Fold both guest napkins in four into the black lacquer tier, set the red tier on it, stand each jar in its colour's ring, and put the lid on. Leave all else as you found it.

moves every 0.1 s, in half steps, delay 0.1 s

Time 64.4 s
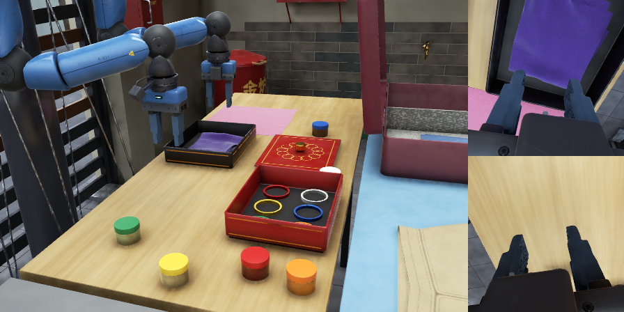C523 R458594499500600500594501465044e379545490 L487595575499600500404499528045e410544593

L501494494501516498500
hold
L500500500500500500500
hold
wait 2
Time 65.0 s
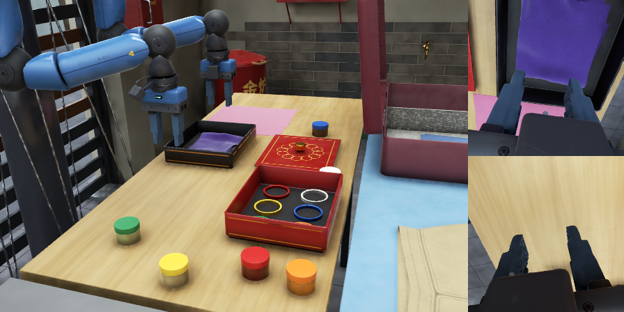C523 R458594499500600500594501465044e379545490 L487594574500600500406500535045e410544593

R502500501
R503500499
L500498500
hold
hold
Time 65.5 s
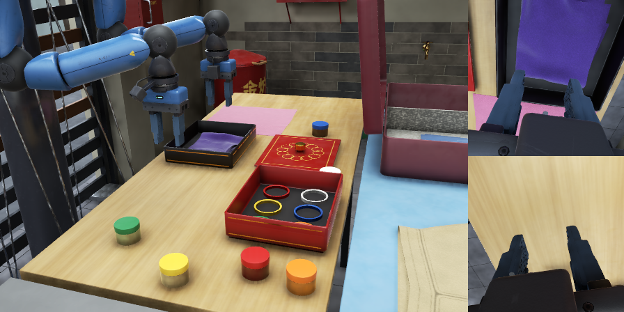C523 R458594499500600500594501465044e379545490 L487594574500600500406500535045e410544593

hold
B499501500
B499505500
B500512500
B501519500
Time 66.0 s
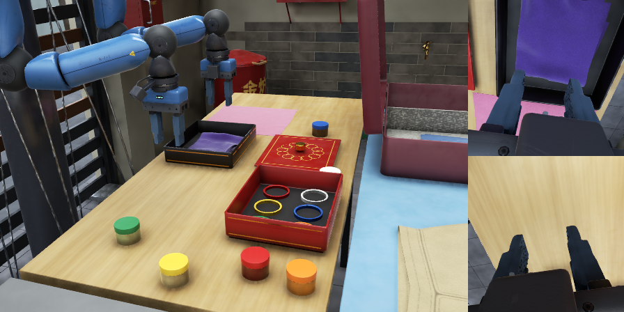C523 R458594500500600501594500465044e380545492 L487594576500600501406500535045e410544595

B501525499
B500531499
B500536500
B500540500
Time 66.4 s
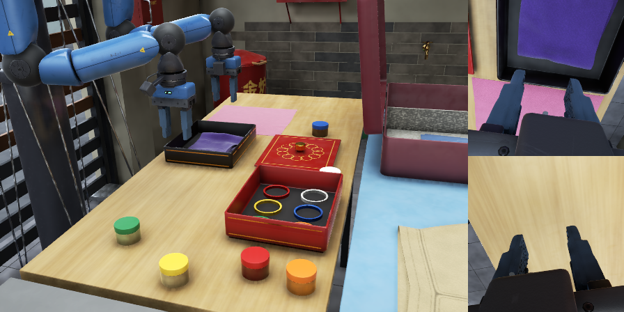C523 R463594513500600500593501465044e384545504 L492594589500600500406500535045e415544608

R499498502 B501544499
B501548499
B501552499
B500554499
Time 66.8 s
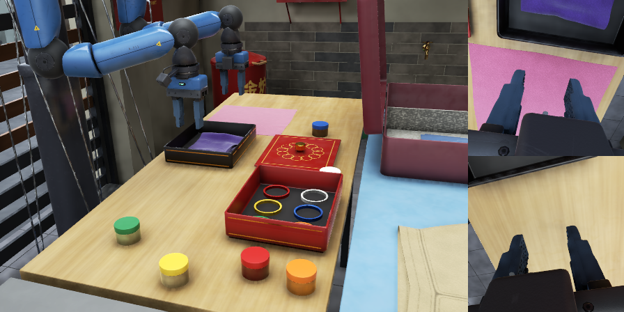C523 R470594533500600500593500464044e392545524 L499594608500600500407500535045e422544627

B500556500
B501557500
B501558499
B501557499
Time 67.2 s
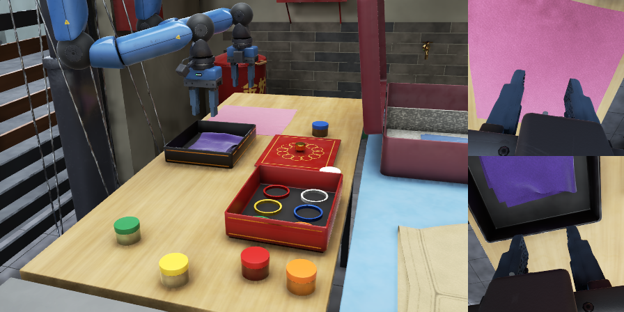C523 R479594557500600500593500464044e400545548 L508594632500600500407500536045e431544651

B501556499
L500500500 B501554499
B500552499
B500550500
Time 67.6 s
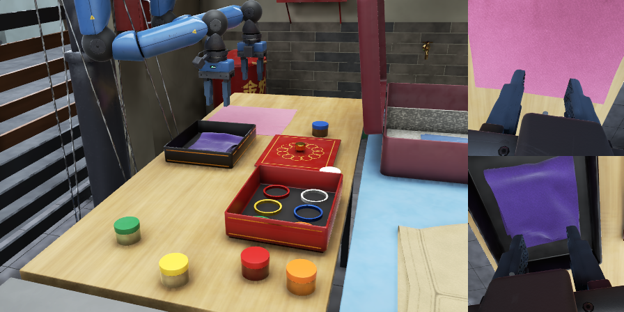C523 R487594580499600500593501464044e409545571 L517594655500600500407500536045e440544674

B500546500
B501542499
B501537499
B500532500
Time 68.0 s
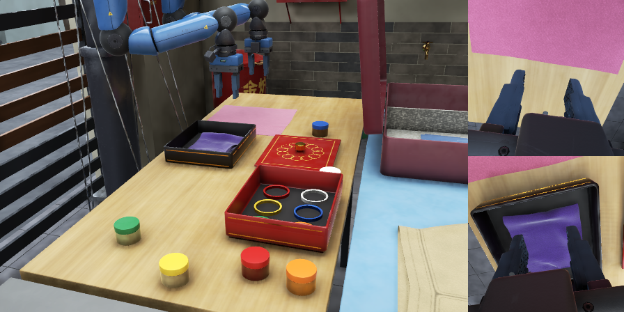C523 R494594598500600500593500464044e415545589 L523594673500600500407500536045e446544692

B500526500
B500520500
B500514500
B500508500
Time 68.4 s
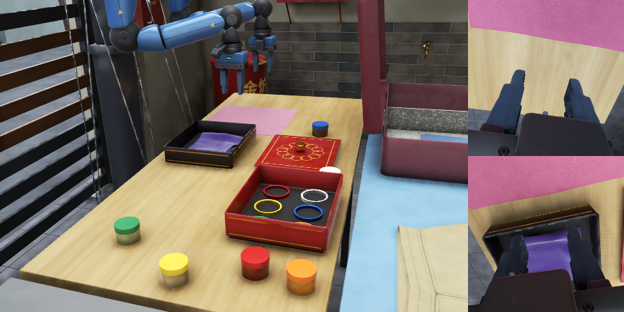C523 R497594607499600500593501464044e418545598 L527594682500600500407500536045e450544701

hold
hold
R503522504 L495520488
R506546514500498500500 L490546481500498500500
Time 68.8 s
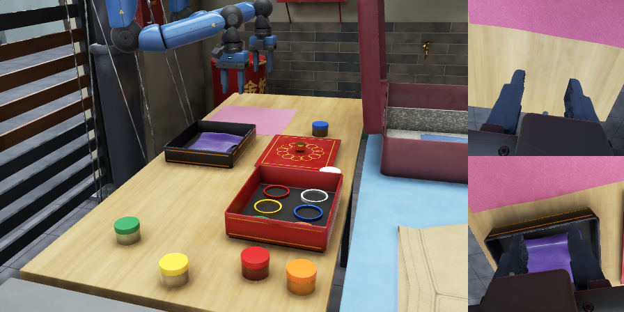C523 R497596607499600500593501464044e419545598 L526596681500600500407500536045e450544701

R511574526 L484576474
R513598531500496500500 L480598469500498500500
R511606526 L482606470
R510598519 L485600477498498499500
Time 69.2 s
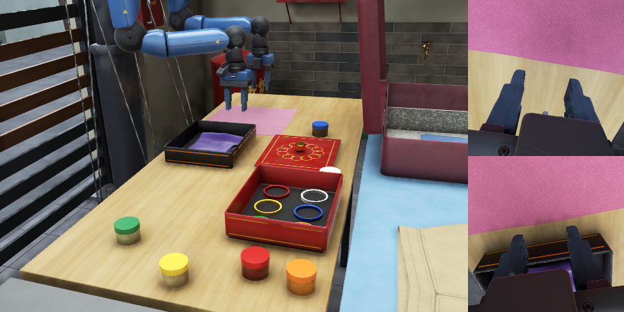C523 R500616613499600500594501466044e423544599 L523616675499600501406499535045e449544702

R504574509 L493574487
R501548503 L498546495
R500528500 L498526499
R500514500501498498460 L497516501500500500460
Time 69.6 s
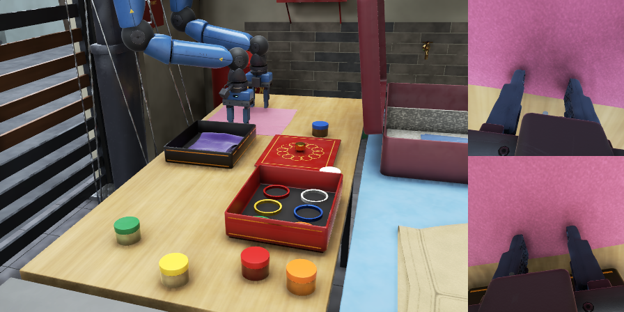C523 R501628614499600500594501466044e427544600 L522628673500600500406500534045e451544702

R500508500501498498460 L499508502500500500460
R499506502500500500460 L502506501500500500460
hold
R500506500499500502490 L500506500500500500490
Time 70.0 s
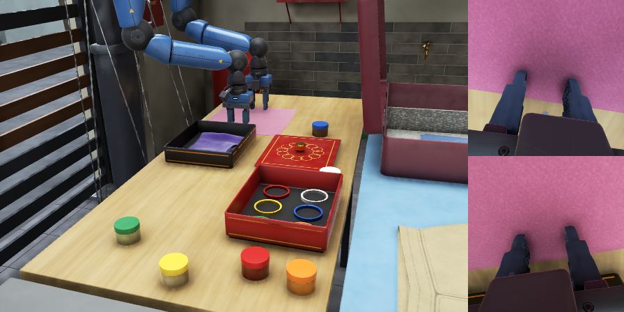C523 R501629614500600500594500466026e427544600 L522629673500600500406500534027e452544701

R498506499499500502490 L500506500500500500490
R498506499500500500490 L499506502500500500493
R498506499502500501490 L500506500500500500495
R498506499502500501490
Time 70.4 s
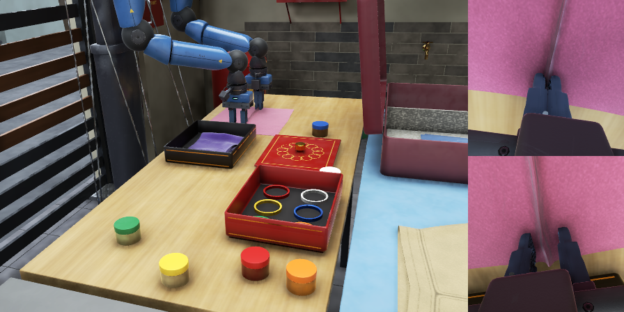C523 R501629614500600500594500467017e427544600 L522629673501600500406500534002e452544701

R501506498500500500491
R501506498499500502490
R500506500499500502491
R498506499500500500495
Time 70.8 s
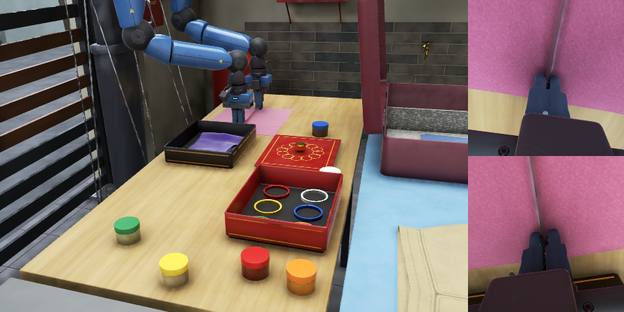C523 R501629614500600500594500467007e427544600 L522629673501600500406500534002e452544701

hold
R498506499502500501495
hold
hold
